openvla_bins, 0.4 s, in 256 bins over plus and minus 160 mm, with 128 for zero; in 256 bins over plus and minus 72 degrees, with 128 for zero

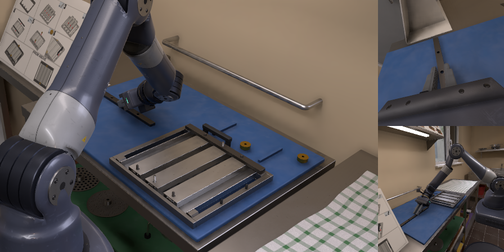R -182 -68 1378, -58 15 80, 73 -32 60, 18. Base. Camera 694, 5 -86 -51

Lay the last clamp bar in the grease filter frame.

140 113 80 128 128 128 18 128 128 128
